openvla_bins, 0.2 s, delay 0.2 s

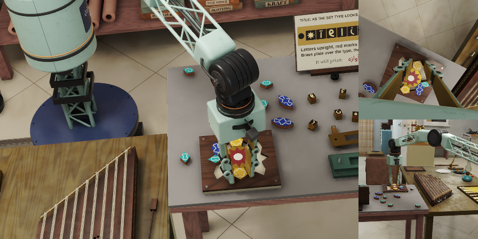R 158 133 1565, 11 70 70, -94 31 -16, 43. Camera 1257, -11 -70 -70

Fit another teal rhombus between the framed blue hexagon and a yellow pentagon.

123 119 122 128 124 124 54
